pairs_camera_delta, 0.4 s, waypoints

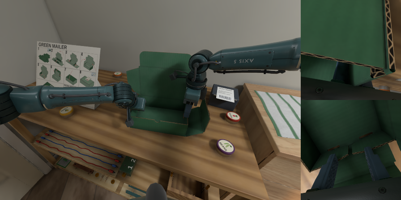R 156 42 514, -1 78 63, 36 -58 73, 47. L -66 40 596, 11 28 95, -98 -12 15, 9. Base. Head 2 38. Camera 423, 0 -79 -61

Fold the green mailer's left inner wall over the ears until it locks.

R: position x=+2 y=+11 z=+7 rotation rx=-0.9 ry=+0.0 rz=-0.3 grip=+2 | L: position x=+0 y=+13 z=+13 rotation rx=-0.2 ry=-0.2 rz=+0.0 grip=-1 | base forward=+0 left=+0 turn_left=+0.0 | head pan=+0.1 tilt=+0.0
